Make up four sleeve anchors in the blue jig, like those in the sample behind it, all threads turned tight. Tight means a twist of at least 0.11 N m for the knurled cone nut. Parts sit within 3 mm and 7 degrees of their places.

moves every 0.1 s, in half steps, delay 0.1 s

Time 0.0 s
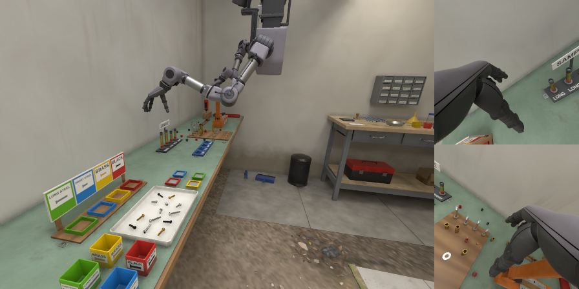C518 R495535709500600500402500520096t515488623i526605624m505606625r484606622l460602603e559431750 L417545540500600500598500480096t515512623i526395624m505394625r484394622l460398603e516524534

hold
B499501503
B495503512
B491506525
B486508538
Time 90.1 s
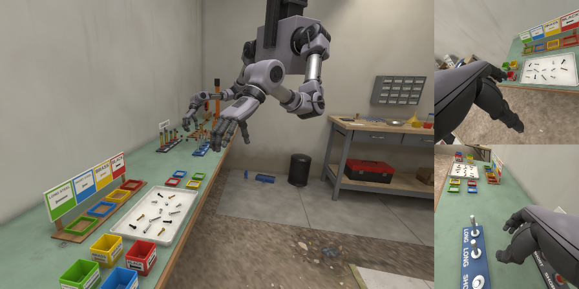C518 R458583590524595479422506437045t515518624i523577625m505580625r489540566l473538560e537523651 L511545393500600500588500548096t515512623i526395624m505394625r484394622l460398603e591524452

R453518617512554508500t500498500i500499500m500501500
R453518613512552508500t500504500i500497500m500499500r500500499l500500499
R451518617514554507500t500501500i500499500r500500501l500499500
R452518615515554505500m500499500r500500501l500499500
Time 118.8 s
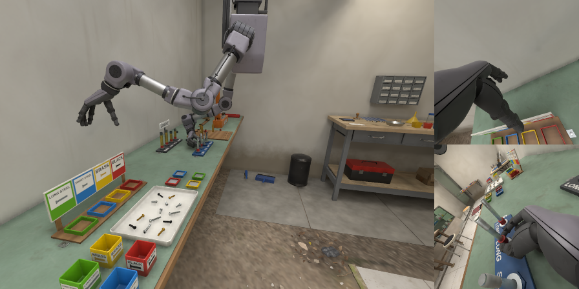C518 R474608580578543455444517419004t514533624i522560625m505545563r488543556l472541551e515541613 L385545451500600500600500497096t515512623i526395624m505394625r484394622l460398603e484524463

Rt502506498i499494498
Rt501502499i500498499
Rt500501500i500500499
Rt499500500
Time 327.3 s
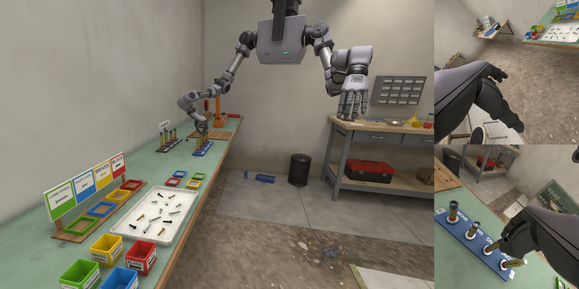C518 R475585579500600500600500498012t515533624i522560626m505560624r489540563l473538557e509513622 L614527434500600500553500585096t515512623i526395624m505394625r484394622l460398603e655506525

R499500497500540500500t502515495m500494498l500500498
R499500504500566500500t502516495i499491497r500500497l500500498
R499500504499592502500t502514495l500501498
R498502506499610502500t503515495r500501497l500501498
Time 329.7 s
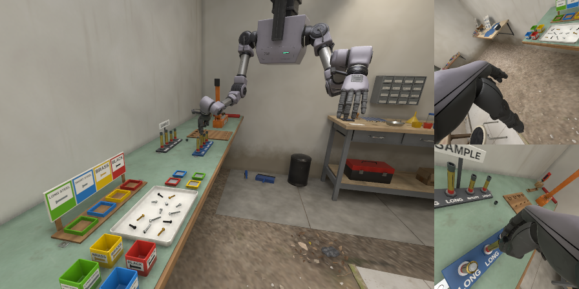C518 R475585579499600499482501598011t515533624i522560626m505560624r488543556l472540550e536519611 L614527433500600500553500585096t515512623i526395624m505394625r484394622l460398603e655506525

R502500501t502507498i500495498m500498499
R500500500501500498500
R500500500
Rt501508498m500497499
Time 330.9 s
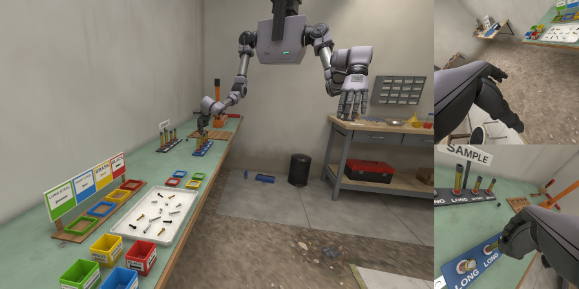C518 R475585578500600500462500593016t515531624i522562625m505562624r488543556l472540550e539521613 L614527433500600500553500585096t515512623i526395624m505394625r484394622l460398603e655506525

R501502503497392501500t500498500i500502500m500501500
R501500503497390501500i500502500m500501500r500499504l500499503
R501498503499386502500r500497506l501497505
R499500502499384502500m500501501r500498508l501498506
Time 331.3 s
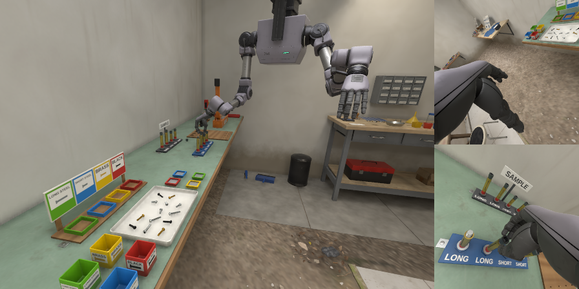C518 R475585579501600500409501541022t515528624i522565625m505565624r488542556l472540551e551524630 L615527434500600500553500585096t515512623i526395624m505394625r484394622l460398603e655506525

R499500502498388499500m500501501l500499505
R499498502498388499500r500500504l500500504
R497498501498386499500
R497500501496388499500
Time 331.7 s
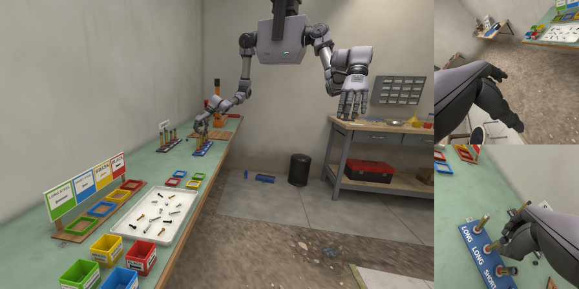C518 R476585579500600501409501459023t515528624i522566625m505566625r489540564l473538558e550524649 L614527434500600500553500585096t515512623i526395624m505394625r484394622l460398603e655506525

R498498499496388499500r500500501
R498498499498388499500
R498498499499388497500
R498498499499386497500
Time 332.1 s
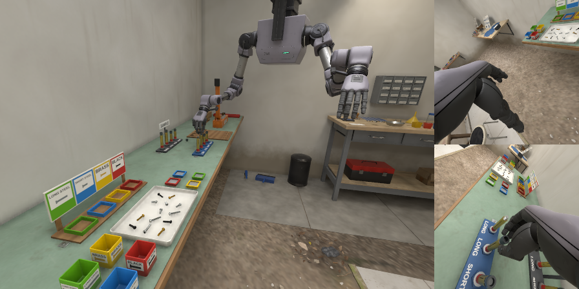C518 R475585579499600501469501405023t515528624i522566625m505566625r489540566l473538559e533519662 L614527434500600500553500585096t515512623i526395624m505394625r484394622l460398603e655506525

R497496497497386497500
R497496497499388496500
R499496497499386496500
R499496496499386496500
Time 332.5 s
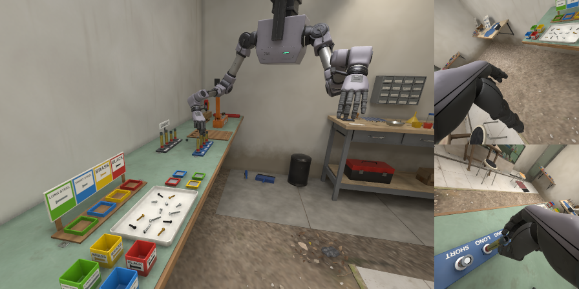C518 R475585579499600501550501413023t515528624i522566625m505566625r489540566l473538559e515515654 L614527434500600500553500585096t515512623i526395624m505394625r484394622l460398603e655506525

R501498496501388498500
R501498496501386498500
R501496498503412497500
R501496498503458497500
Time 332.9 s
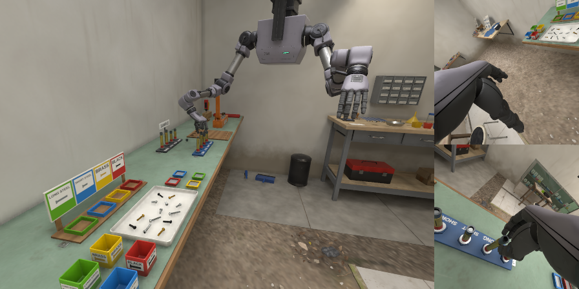C518 R475585579499600499595501470023t515528624i522566625m505566625r489540566l473538559e509514629 L614527434500600500553500585096t515512623i526395624m505394625r484394622l460398603e655506525

R502498501503488499500
hold
hold
Rt500503500i500496500m500496500
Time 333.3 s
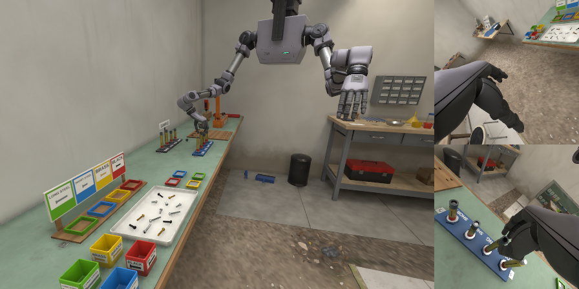C518 R475585579500600500600500499023t515528624i522566625m505566625r489540566l473538559e509513622 L614527434500600500553500585096t515512623i526395624m505394625r484394622l460398603e655506525

Rt500505500i500495500m500495500
Ri500495500m500495500
Rt500504500i500496500m500496500
Rt500507498i500496499m500497499r500500499
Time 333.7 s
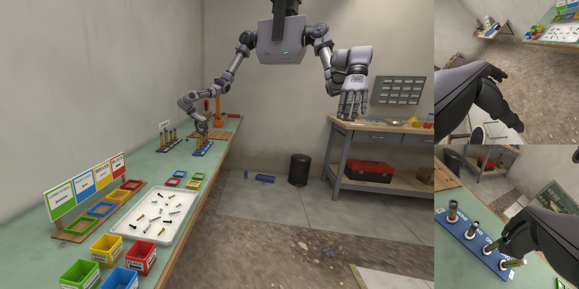C518 R475585579500600500600500499016t515531624i522562626m505561625r489540566l473538559e509513622 L614527434500600500553500585096t515512623i526395624m505394625r484394622l460398603e655506525

Rt501516494i499492497m500493496r500500497l500500498
R500500500500504500500t502519493i499490496m500493496
R501500498500508500500t502515495i499491497m500495497r500500497l500500497
R499500497499522502500t502511496m500495498r500500497
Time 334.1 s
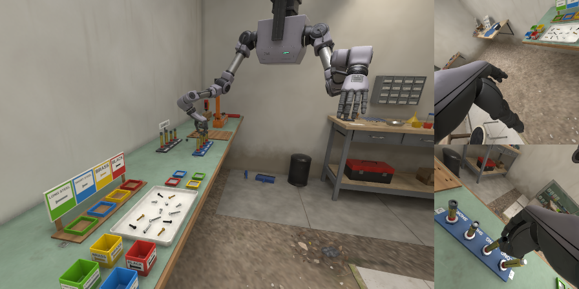C518 R475585579501600500600499498010t515534623i522562625m505558624r489540564l473538558e509513622 L614527434500600500553500585096t515512623i526395624m505394625r484394622l460398603e655506525

R498500499499540502500r500500497l500500498
R499502504500566500500r500500497l500500498
R497502503500594500500t503514496i499491497r500501497l500500498
R499500504500610500500t503516495i499490497m500494498l500501498
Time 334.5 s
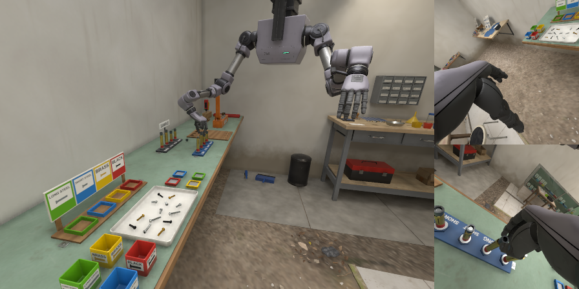C518 R475585578500600500595500468011t514534623i522561625m505558624r489540560l473538555e509514631 L614527433500600500553500585096t515512623i526395624m505394625r484394622l460398603e655506525

R501500504498614499500t503518494i499489496r500501498l500501498
R501502503497614501500t503519493i499488496m500493497r500501498l500501498
R501502503497616501500t503518494i499489496m500494497l500501498
R503502503499616502500t503517495m500494498r500501499
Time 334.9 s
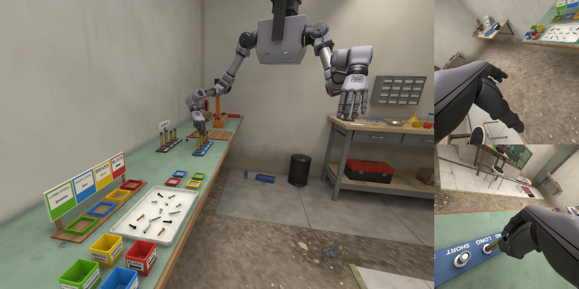C518 R474585579500600501540501408010t514534624i522561625m505558624r488541557l473539552e515515655 L614527434500600500553500585096t515512623i526395624m505394625r484394622l460398603e655506525

R503502503499616502500
R504502501499616502500t503515495i499490497m500495498r500501499l500501499
R504502501499616502500t503514495i499492497m500496498
R504502501501616504500t503512496i499492498m500497499
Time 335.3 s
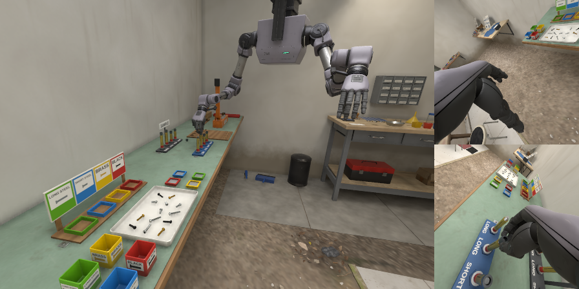C518 R475585579502600501456501410010t514534624i522561625m505558625r488543556l472540551e535519661 L614527434500600500553500585096t515512623i526395624m505394625r484394622l460398603e655506525

R503502499501616503500t503510497i499493498m500498499
R503502497501618503500i499492498
R503502499503616503500t502510497
R503502499504616501500
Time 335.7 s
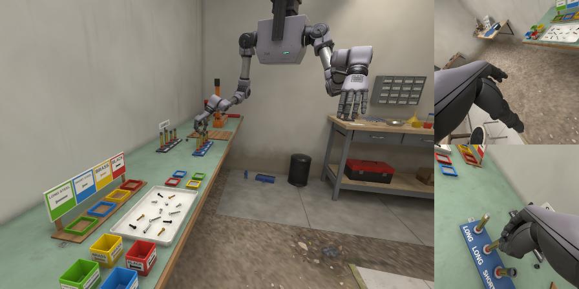C518 R475585579501600499403501474011t515534624i522561625m505558625r488543555l472540550e551524647 L614527434500600500553500585096t515512623i526395624m505394625r484394622l460398603e655506525

R503502497504616501500
R503502497504618501500
R503500499502618501500
R501500498503618499500
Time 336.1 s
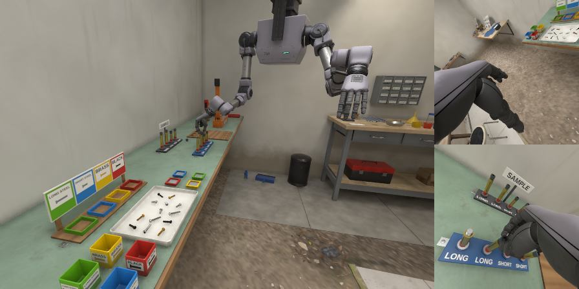C518 R475585579500600499417501556011t515534624i522561626m505558624r488543555l472540550e549524626 L614527434500600500553500585096t515512623i526395624m505394625r484394622l460398603e655506525

R501502498503614499500
R501500498503590499500
R502500501503546497500
R502500501503512497500
